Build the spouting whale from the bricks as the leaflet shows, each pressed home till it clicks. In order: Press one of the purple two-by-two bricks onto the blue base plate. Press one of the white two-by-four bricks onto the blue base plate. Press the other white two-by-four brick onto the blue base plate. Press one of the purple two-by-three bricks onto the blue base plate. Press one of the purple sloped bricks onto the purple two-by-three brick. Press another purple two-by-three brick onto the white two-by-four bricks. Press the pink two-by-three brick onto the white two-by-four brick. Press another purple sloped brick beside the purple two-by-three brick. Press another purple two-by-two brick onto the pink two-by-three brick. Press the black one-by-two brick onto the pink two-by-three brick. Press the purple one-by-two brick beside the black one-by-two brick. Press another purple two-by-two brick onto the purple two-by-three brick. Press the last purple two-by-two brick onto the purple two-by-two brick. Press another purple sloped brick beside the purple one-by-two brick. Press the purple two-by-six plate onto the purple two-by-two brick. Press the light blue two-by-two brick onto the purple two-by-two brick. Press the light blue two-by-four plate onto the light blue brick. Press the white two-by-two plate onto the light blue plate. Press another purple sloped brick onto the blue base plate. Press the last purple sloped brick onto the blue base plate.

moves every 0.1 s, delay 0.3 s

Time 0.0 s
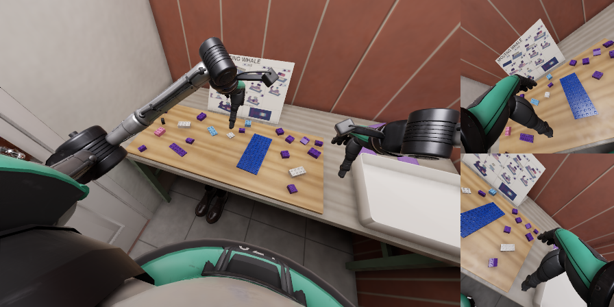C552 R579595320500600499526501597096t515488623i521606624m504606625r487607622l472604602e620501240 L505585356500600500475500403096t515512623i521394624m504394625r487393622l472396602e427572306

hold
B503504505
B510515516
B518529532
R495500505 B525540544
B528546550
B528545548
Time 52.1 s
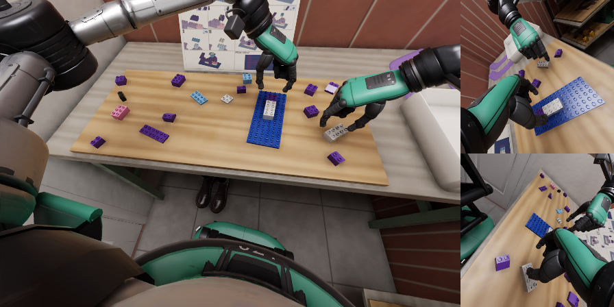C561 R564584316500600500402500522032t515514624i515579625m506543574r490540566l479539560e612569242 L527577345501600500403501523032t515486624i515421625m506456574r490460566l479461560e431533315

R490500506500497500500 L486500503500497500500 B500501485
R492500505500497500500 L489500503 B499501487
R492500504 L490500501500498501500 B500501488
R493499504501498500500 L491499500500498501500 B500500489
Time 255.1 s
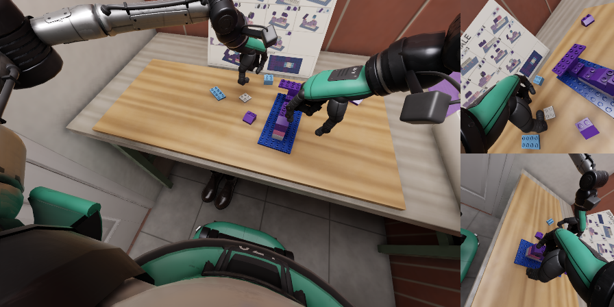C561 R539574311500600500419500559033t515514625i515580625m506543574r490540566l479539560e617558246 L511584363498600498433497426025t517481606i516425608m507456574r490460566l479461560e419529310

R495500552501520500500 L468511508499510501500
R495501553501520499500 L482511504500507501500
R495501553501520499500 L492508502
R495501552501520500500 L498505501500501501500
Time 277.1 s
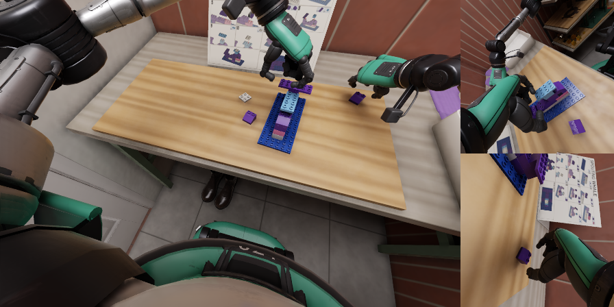C561 R599592354543581539433500574032t515514624i515579625m506543574r490540566l479539559e619560238 L528571339499600501413498550025t516481606i517425607m506457574r491460565l479461559e437531316

L474525534502515502500
L481524525502512502500
L489519515501508501500
L494513507
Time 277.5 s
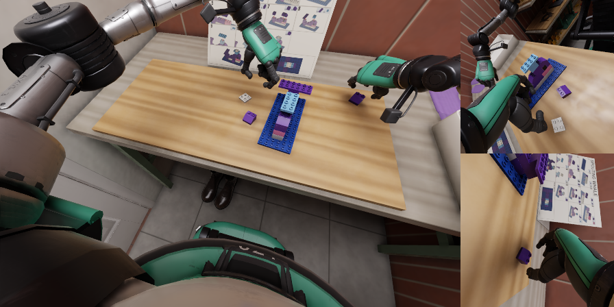C561 R599592354543581539433500574032t515514624i515579625m506543574r490540566l479539559e619560238 L514583357497600503429496570025t516481606i517425607m506457574r491460566l479461559e445536316

L498507503
hold
L500501499
hold
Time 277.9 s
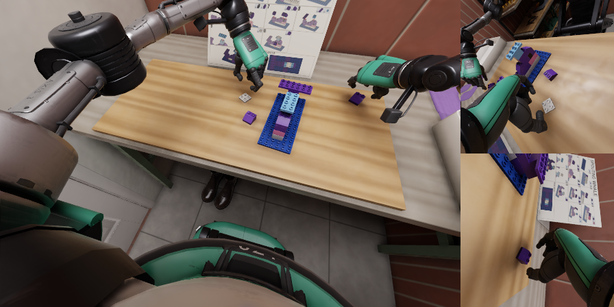C561 R599592354543581539433500574032t515514624i515579625m506543574r490540566l479539559e619560238 L510590362497600504436495577025t516481606i517425607m506457574r491460566l479461559e450538316

L500500500
hold
hold
hold
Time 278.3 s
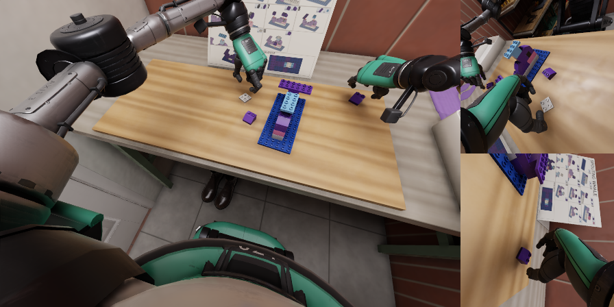C561 R599592354543581539433500574032t515514624i515579625m506543574r490540566l479539559e619560238 L510591363496600504436494577025t516481606i517425607m506457574r491460566l479461559e450538316

L500510499503500498500
L500520499505501495500
L499525500505501493500e482511498
L499523500505500494500
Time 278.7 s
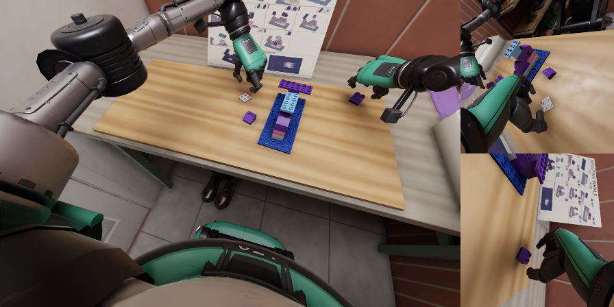C561 R599592354543581539433500574032t515514624i515579625m506543574r490540566l479539559e619560238 L510591363497600505436494577025t516481606i517425607m506457574r491460566l479461559e450538316

L500519500503500496500
L500513500
L500508500
L500505499
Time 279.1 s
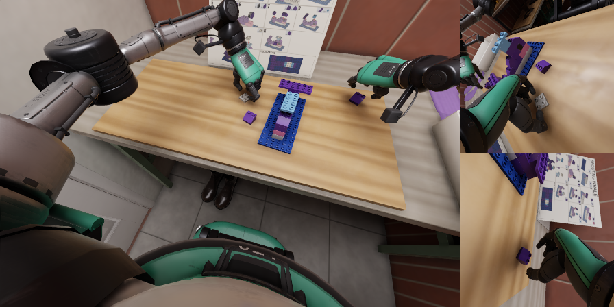C561 R599592354543581539433500574032t515514624i515579625m506543574r490540566l479539559e619560238 L510601363504599512436493577025t516481606i517425607m506457574r491460566l479461559e444542316

hold
L499504500
Li499498502
hold
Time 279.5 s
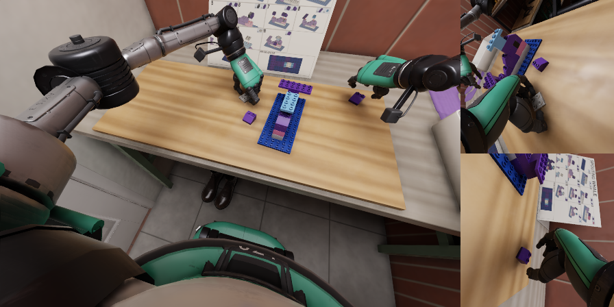C561 R599592354543581539433500574032t515514624i515579625m506543574r490540566l479539559e619560238 L510604363506599512436494577024t516481606i517426606m506457574r491460566l479461559e444544315

Lt501498500i500501502
L499503500t501495500i500503502
Li500504502
hold
L498503501t500497500i500504501
Li500504501
hold
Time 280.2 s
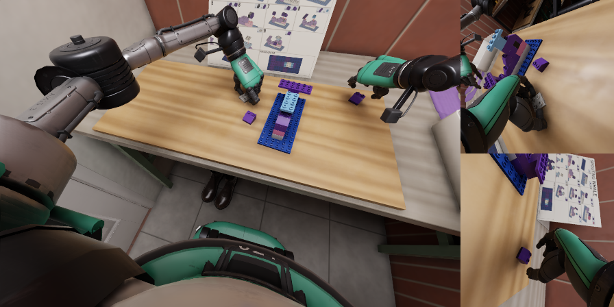C561 R599592354543581539433500574032t515514624i515579625m506543574r490540566l479539559e619560239 L511603363506599512436495577019t517477606i517428607m506457574r491460566l479461559e444544316

L497503502t500498500i500504501
hold
Lt500502500i500500501
Lt500500499i500503499
Lt500498499m500500497r500499498l500499498
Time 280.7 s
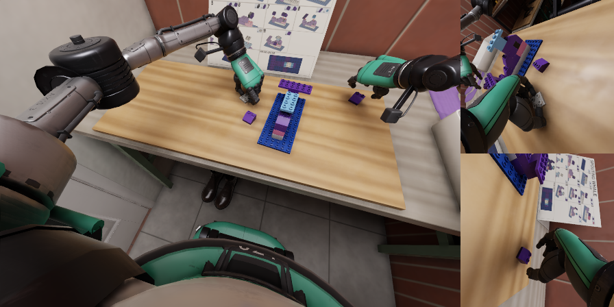C561 R599592354543581539433500574032t515514624i515579625m506543574r490540566l479539559e619560239 L511603363506599512436495577016t517474606i517430607m506457574r491460566l479461559e444544316

Lt501497499i501505499r500500497
Li500504500m500500497l501500497
Lt500498500m500500497r499500497l500500498
Ll500499498
Lr500499498
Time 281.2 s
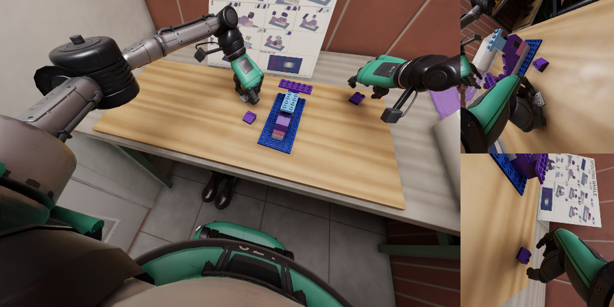C561 R599592354543581539433500574032t515514624i515579625m506543574r490540566l479539559e619560238 L511604363506599512436494577015t517473606i517430606m506457571r491460563l479461557e444544315

hold
L498500501
L498497501
L498492501
L500485500t501496499i501505499m500500499l500500499
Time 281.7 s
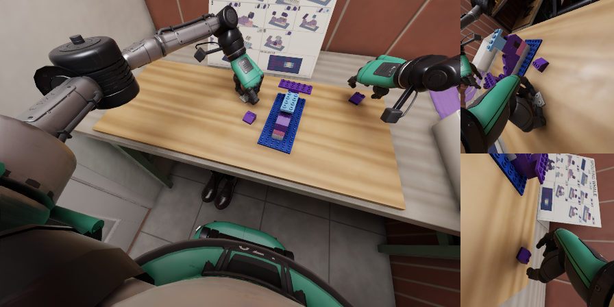C561 R599592354543581539433500574032t515514624i515579625m506543574r490540566l479539559e619560239 L511603363506599512436494577015t517473606i517430607m506457569r490459561l479460555e444544315

L501477499500497500500t501495498m500499498r500499499
L502470497500495501500t501494498i501506498r499499498l500500498
L506462492499491502500m500500497l500499498e490481501
L512457485498488502500t500496499i500504499m500500497r500499498e489479501
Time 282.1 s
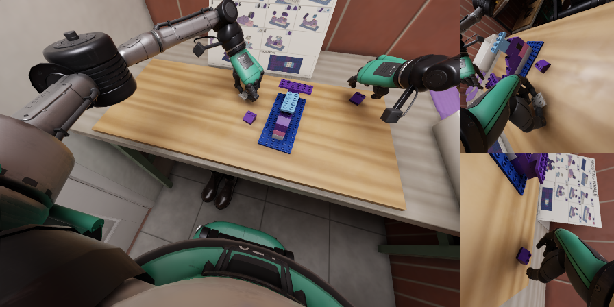C561 R599592354543581539433500574032t515514624i515579625m506543574r490540566l479539559e619560238 L510598363505599512435494576015t517474607i517432607m506456568r490459560l478460554e442542315

L518458477497487502500m500500498e489481500
L522464471497487502500
L527472466497487502500m500500501
L530479462497487502500
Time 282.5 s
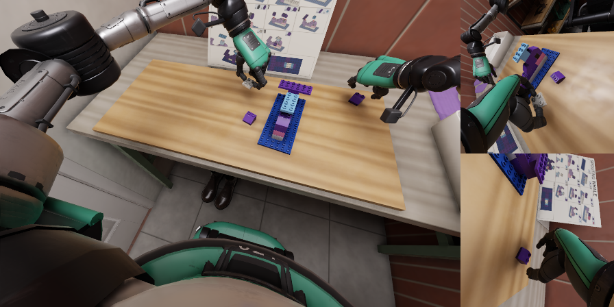C561 R600592354543581539433500574032t515514624i515579625m506543574r490540566l479539559e619560238 L514584359501599511426494567015t517474607i517432608m506456565r490458558l478459553e439536316

L531487459497487501500
L530491460497487501500e502491500
L525496466497489501500t500496498
L520498474497492500500
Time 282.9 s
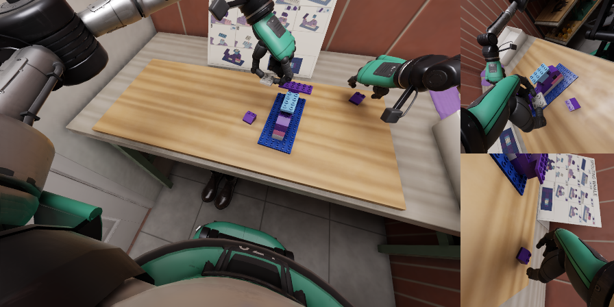C561 R599592354543581539433500574032t515514624i515579625m506543574r490540566l479539559e619560238 L525573344496600507415493553015t517474607i517432608m506456565r490457558l478459552e437531316

L512502484498495500500
L506503493499497500500
L502504497
L500504499
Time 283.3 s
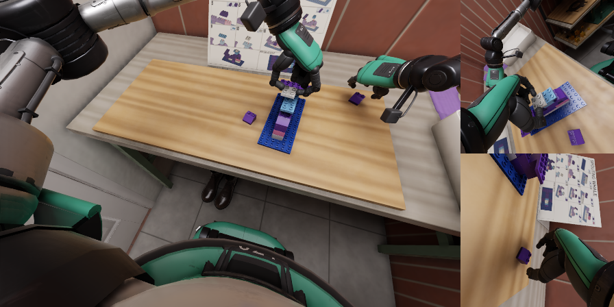C561 R599592354543581539433500574032t515514624i515579625m506543574r490540566l479539559e619560238 L535571331495600503409494540015t517474607i517432608m506456565r490457558l478459552e438529316

hold
L499502500
L500501500
hold
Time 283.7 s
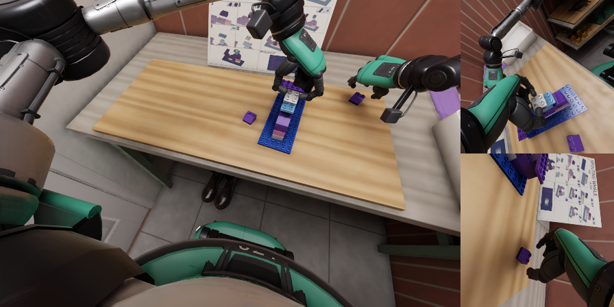C561 R599592354543581539433500574032t515514624i515579625m506543574r490540566l479539559e619560238 L536573330494600502408494539015t517474606i517432608m506456565r490457558l478459552e439529316

hold
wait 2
L500500500494500500500
L500500500489500501500
L500500501486500501500
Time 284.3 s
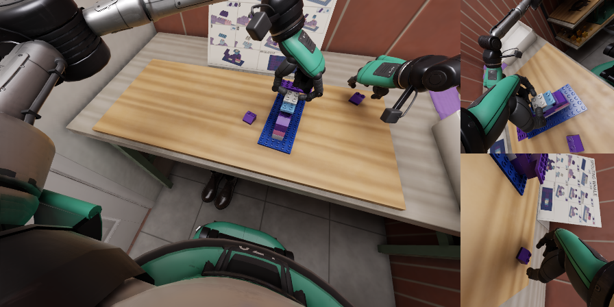C561 R599592354543581539433500574032t515514624i515579625m506543574r490540566l479539559e619560238 L536573330494600502408494539015t517474606i517432608m506456565r490457558l478459552e439529316

L500500501486500501500
L500500500491500501500
hold
hold
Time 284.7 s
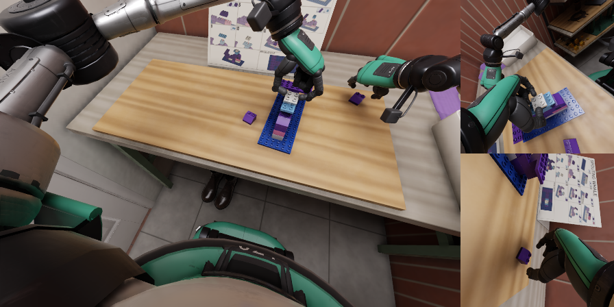C561 R599592354543581539433500574032t515514624i515579625m506543574r490540566l479539559e619560238 L536573330494599489408498539015t517474606i517432608m506456565r490457558l478459552e441532316

hold
hold
hold
hold
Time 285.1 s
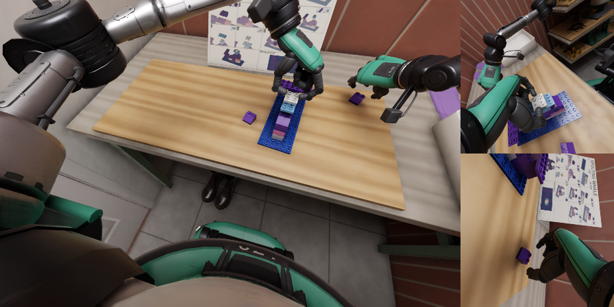C561 R599592354543581539433500574032t515514624i515579625m506543574r490540566l479539559e619560238 L536573330493598481408501539015t517474606i517432608m506456565r490457558l478459552e443533316

L500500501498500501500
L500501501496500502500
L500502500
L500502500
L500503500e500498500
L500504500
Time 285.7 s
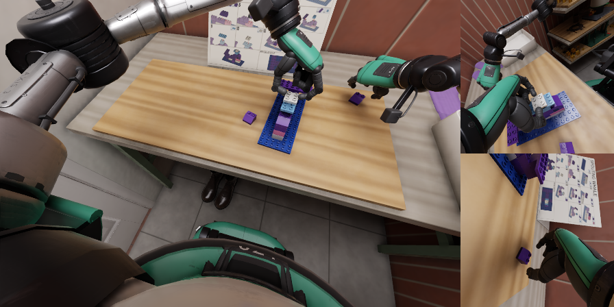C561 R599592354543581539433500574032t515514624i515579625m506543574r490540566l479539559e619560238 L536574330491597478408501539015t517474606i517432608m506456565r490457558l478459552e445534316

L500503500t500497500i501504498
L499503500i501505498
L499503500t500495499i501505498m500500499
L499503500t500494498i501506498m500499498r500500499l501500499
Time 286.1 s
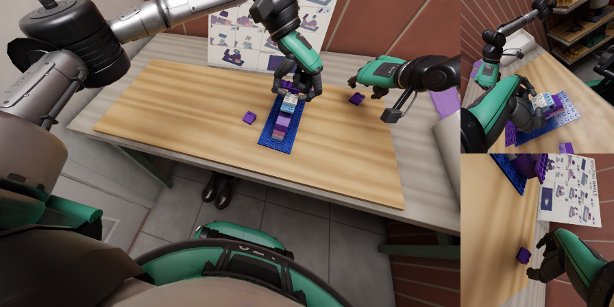C561 R600592354543581539433500574032t515514624i515579625m506543574r490540566l479539559e619560238 L536575330491597478408501539015t517474606i517432608m506456565r490457558l478459552e445533317

Lt500493498
Li501507498l500500499
Lt500492497i501508497m500500499r499499499
hold
L499502500499500500500t500494498i501506498r500500499
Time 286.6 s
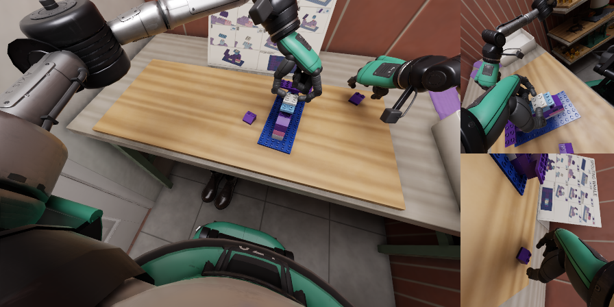C561 R599592354543581539433500574032t515514624i515579625m506543574r490540566l479539559e619560238 L536575330492597478408501539016t517474607i517432607m506455563r490457556l478459551e445534317

L499501500t500498500i500502500r501500500
L499500500t500501500i500499500m500500501r501501501
Lt500502500
L499500500501500500500t500503500i500498500
L499497499507500497500i500498500
L499494499512500495500i500498500
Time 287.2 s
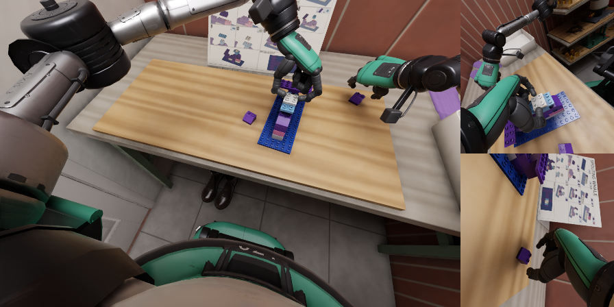C561 R599592354543581539433500574032t515514624i515579625m506543574r490540566l479539559e619560238 L536575330492597477408501539017t517475607i517431607m506455563r491458557l478459551e445534316

L499493498515500494500t500501500i500499500m500501502r500500502l500500501
L499494498514500494500m500501505r499500503l501501504
L499496498509500496500m500500506r499501503l500501503
Lm500500506l501502505
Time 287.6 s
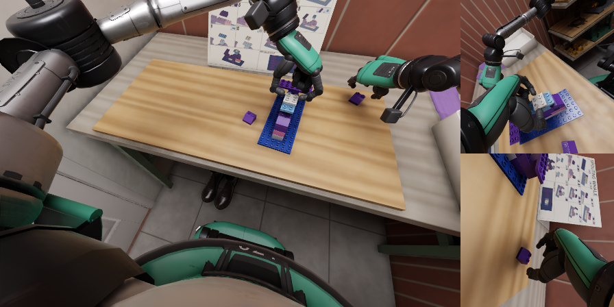C561 R599592354543581539433500574032t515514624i515579625m506543574r490540566l479539559e619560238 L535574330496599488408501539020t517477607i517429607m506455564r491458557l478459551e441533316

Lm500501505r500502504
Lm500501504l501501504
Lt500497500i500502501r500501504
Lt501491500i501508501r500500503
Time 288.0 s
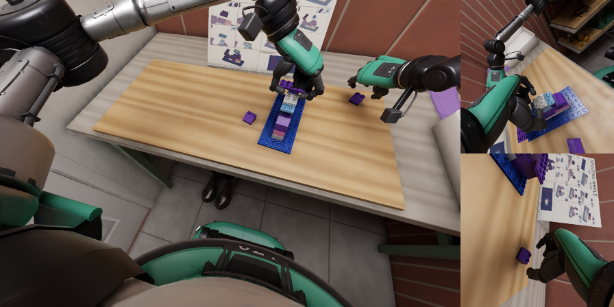C561 R600592354543581539433500574032t515514624i515579625m506543574r490540566l479539559e619560238 L535573330500600499408500539020t517478607i517429607m506456571r490459561l479461556e436532316

Lt501488500i501511501
Li500505500
Li500505500
Lt499506499i500503499r500500499
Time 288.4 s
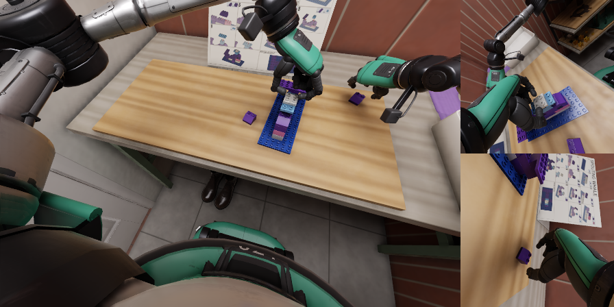C561 R599592354543581539433500574032t515514624i515579625m506543574r490540566l479539559e619560238 L535573330500600499408500539008t518470607i518436608m506457574r490460566l479461559e436532316

Lt499506500i500502500r500499500
Lt500499500i500501500r500499500
Lt500497500i500501500
Lt500496500
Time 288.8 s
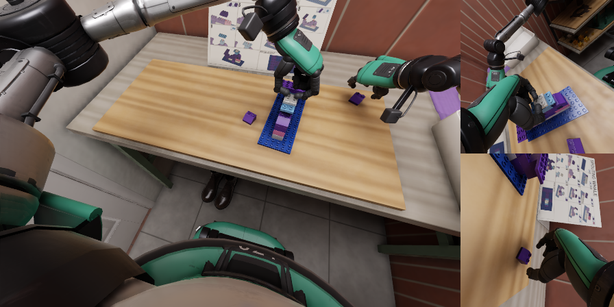C561 R599592354543581539433500574032t515514624i515579625m506543574r490540566l479539559e619560238 L535573330500600499408500539006t517470606i518440608m506457574r490460566l479461559e436532316

Lt500499499i500503499
Lt501496498i501505498m500500498r500500498l500499498
Lt500501500i500501500m500499500r500501500l500500501
Lt500499501i500498501m500500501l500500501
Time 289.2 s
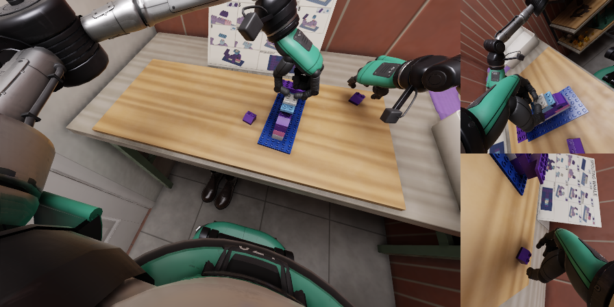C561 R599592354543581539433500574032t515514624i515579625m506543574r490540566l479539559e619560238 L535573330500600499408500539003t517467607i518441608m506457574r490459566l479461559e436532316

Lr500500501
L500500500
L500501500
L500503500499500498500
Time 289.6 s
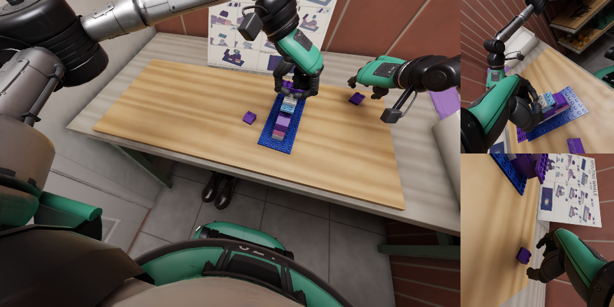C561 R599592354543581539433500574032t515514624i515579625m506543574r490540566l479539559e619560238 L535573330500600499408500539001t518465606i519442608m507457574r490460566l479461560e436532316

L499506500498500495500
L499509500498500495500e491506498
L499513500
L500511500500500501500t500502501i499499501
L500510500501500504500
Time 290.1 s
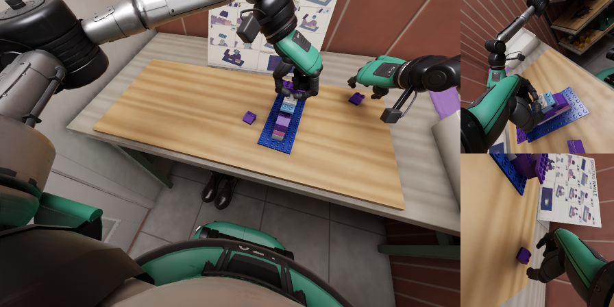C561 R600592354543581539433500574032t515514624i515579625m506543574r490540566l479539559e619560239 L536574330505600498408505539000t517464606i519442607m507457574r490460566l479461560e434533315

L500509500503500508500
L500509500505500511500t501502503i499498503
L499509501504500509500t501502502
Lt501498500i500500501m500500499r500500499l500500499
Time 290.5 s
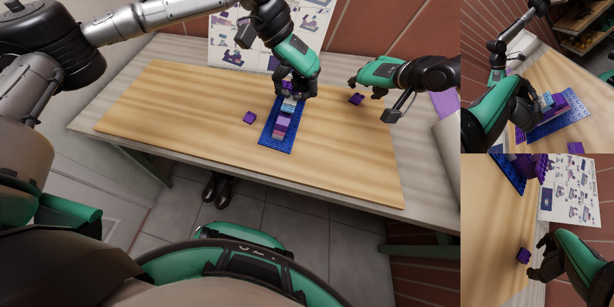C561 R600592354544581539433500574032t515514624i515579625m506543574r490540566l479539559e619560239 L536575330505600498408505539000t517464604i519443606m507457574r490460566l479461560e435533316

L498506501499500500500t500495499i500502501m500500497r500500497l501500497
L498502500497500497500t500495499i500503500
L497499500497500496500m500500497r500500497l501500497
L497498500m500500497r500500497
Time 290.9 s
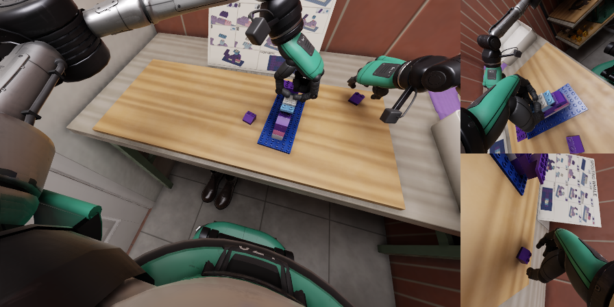C561 R599592354543581539433500574032t515514624i515579625m506543574r490540566l479539559e619560239 L536575330495600503408494539000t518463605i519443605m507457574r490460565l479461559e438530316

L499497499500500498500t499505502i499495503m500500502r500500502l500500502
Lr500499504
Lt500504502i500497502
Lm499500502r500500502l500500502
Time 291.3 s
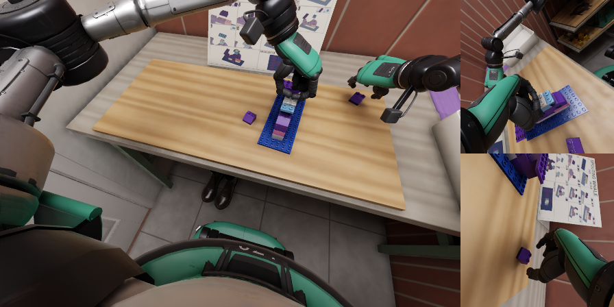C561 R599592354543581539433500574032t515514624i515579625m506543574r490540566l479539559e619560238 L535574330499600499408500539000t518460604i519446606m507457570r490460562l479461556e436531315

Ll500500501
Li499500500
R500501500t500505500i500495500 L500496500t500505500i499494500
R500503500 L500491500t499510500i497487499
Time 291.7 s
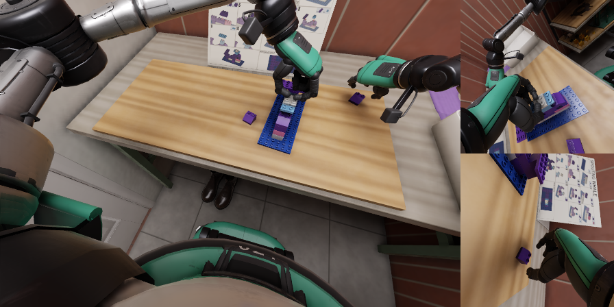C561 R599592354543581539433500574032t515514624i515579625m506543574r490540566l479539559e619560238 L535574330500600500408500539000t518464606i519441608m506457574r490460566l479461559e436531316

R500510500t500505500i500495500 L499489500500497500500t499514501i498484499
R500518500t500504500i500496500 L496491501499491500500t499512500i499490500
R500519499t500504500i500496500 L494495502498486500500
Rt500504500i500496500 L493498502498482501500
R500502500t500504500i500496500 L492500503498481501500
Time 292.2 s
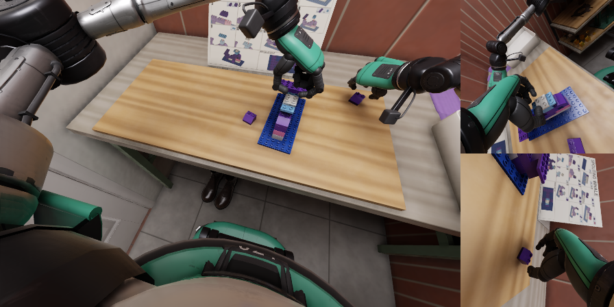C561 R599595354543581539433500574025t515519624i515574625m506543574r490540566l479539559e618561238 L535571330500600500407500536019t517476607i517427607m506457574r490460566l479461559e435530315

Rt500504500i500496500 L492500503498481500500e482492495
Rt500504500i500496500 L492500503498481500500
Rt500500499i500499500 L491500503498480500500
R499496499500497499500t501508498i501492498m500500499r500500499l500500499 L491501503498480500500
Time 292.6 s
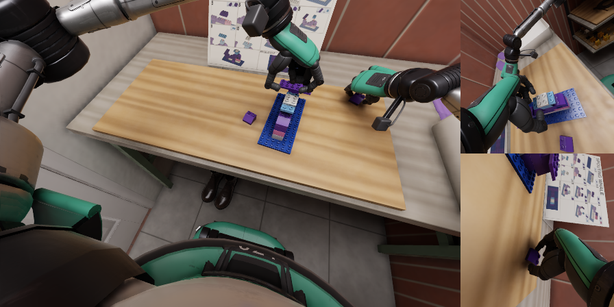C561 R600599354543581539433500574018t515523624i515570625m506543574r490540566l479539559e618562238 L533570331499600497401500515025t517481606i517425608m506457574r490460566l479461559e430528314

R498489498500494499500t501516496i502484496m500500497r500500497l500500498 L492501503497480499500
R495484496500489500500t502522494i503479493l501500497 L492501503497481499500
R491484494500485500500m500500497r500500497 L492501503498481500500
R488487492500482500500t502522494m500500497r500500497l501501497 L492501502498480500500e489493495
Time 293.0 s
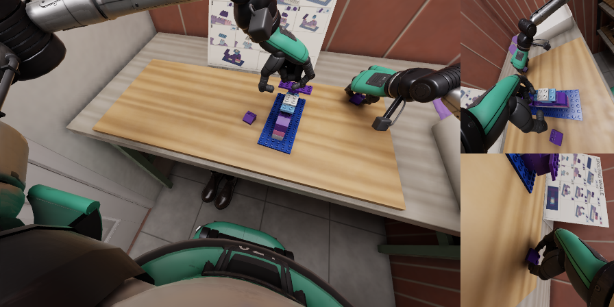C561 R599598354543581540431500572015t515525624i515568625m506543573r490540565l479539559e619561237 L529570332501600494401500483025t517481606i517425608m506457574r490460566l479461559e422525312

R486489491500480500500i503480494m500500497r500500497 L492502502498480499500e491491495
R485491490500480501500m500500497r500500497l500500498 L492502503498481499500e492495496
R484493490500480501500m500500497r500501497l500500498 L492502503498481499500e492496496
R484495490500481500500 L492503503498480499500
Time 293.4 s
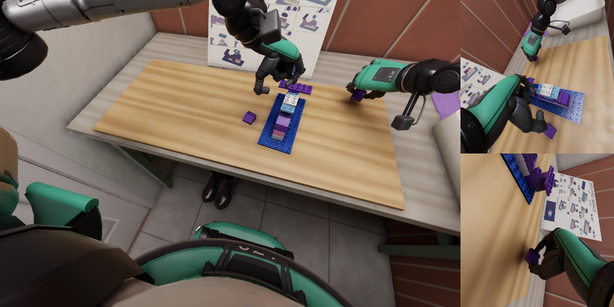C561 R596592352535581548419501558014t515526624i515567625m507543570r490540561l479539556e620558236 L526571333504600491409500459025t517481606i517425608m506457574r490460566l479461559e419524310

R484495491500481500500i503478493m500500497r500501498l500501498 L492503502499480498500
R483498490499480500500 L492504502498480498500
R483497491499480500500 L492504502498480498500
R483497491500481500500t502521494m500501499r499501499l500501499 L493504502499481499500
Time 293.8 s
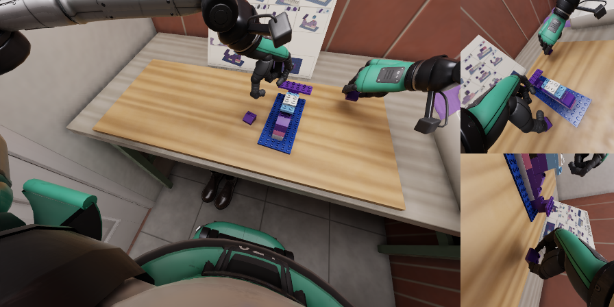C561 R589589348519580556406500533014t515527624i515568625m507543566r490541558l479540553e621557235 L523572334509599490424500436025t517481606i517425608m506457574r490460566l479461559e416522308

R483498491500481500500 L493504502499481499500
R483499490500480500500 L493505502499480498500
R483499491499480500500 L493506501499480498500
R487499493499485500500 L495505501499485498500e502498501
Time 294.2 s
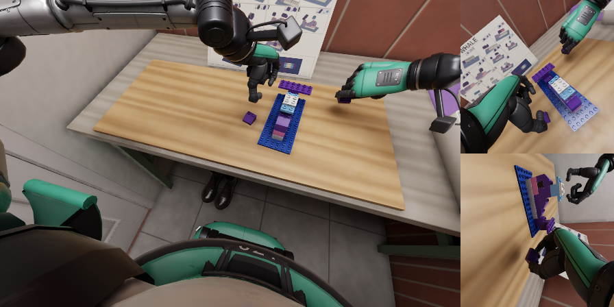C561 R581588344503581559400500505014t515527624i515567625m507544564r490541557l478541552e620558237 L520574335514599491445500417025t517481606i517425608m506457574r490460566l479461559e414522308

L498502500500492499500e502497501
R498500499500498500500 L500499500500498500500
hold
L500499500
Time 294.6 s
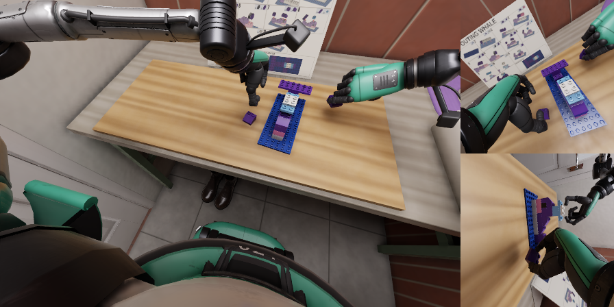C561 R574587340487581557402500478014t515527624i515567625m507544563r490542556l478541551e618559241 L517576336520598494470500405025t517481606i517425608m506457574r490460566l479461559e415522308

R496499498500496500500 L498501500500496500500
R490499495500489500500 L496504501499488499500
R485500492500483500500 L495506501499483498500
R483500491500480500500 L495507501500481497500
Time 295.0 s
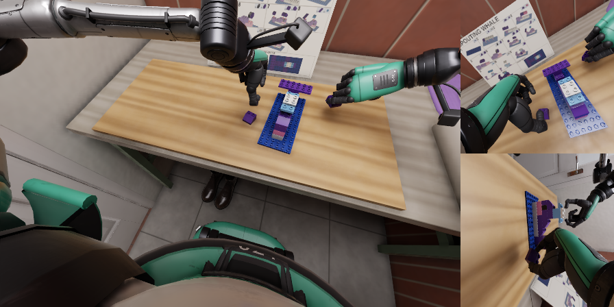C561 R573587340486581557403500477014t515527624i515567625m507544563r490542556l478541551e618559241 L517575336519598494470500405025t517481606i517425608m506457574r490460566l479461559e415522308

R482500491500480500500 L495507500500480498500
R483500492499481499500 L496507500500480498500e511500505
R483500491499481499500t501521493m500501499r500501499l500501500 L496507501500480498500
R482499492500480500500 L496507501501480498500
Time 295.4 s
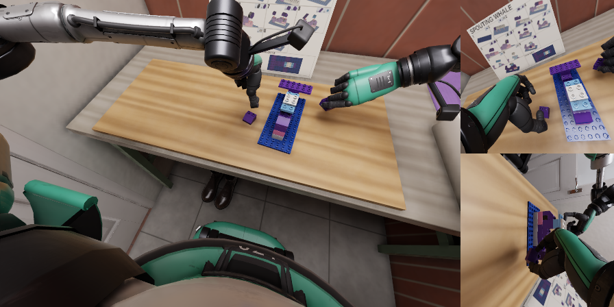C561 R567587337472580553411500454014t515527624i515567625m507544563r490542556l478541551e615561247 L515578337523597499494500400025t517481606i517425608m506457574r490460566l479461559e418524310

R482501492500480500500 L497508500501481498500
R482501492500481500500 L498508499501481498500
R482502492499481500500e490497517 L498508500500480498500
R482503492499480500500 L498508499501480498500e518504506
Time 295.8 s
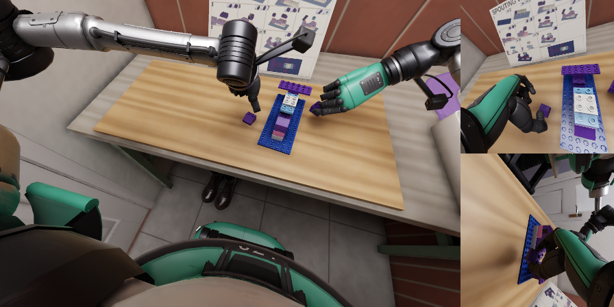C561 R560588333461581544425500434015t515527624i515567625m507545562r490543556l478542551e612561252 L514581338525597505520500402025t517481606i517425608m506457574r490460566l479461559e422525312

R485504493500482499500 L498508499501481498500e518504505
R488505495500486500500 L499508499501481498500e518506505
R492506497500491500500 L499508500501480498500e519508504
R496506498500495500500 L500508499502480499500
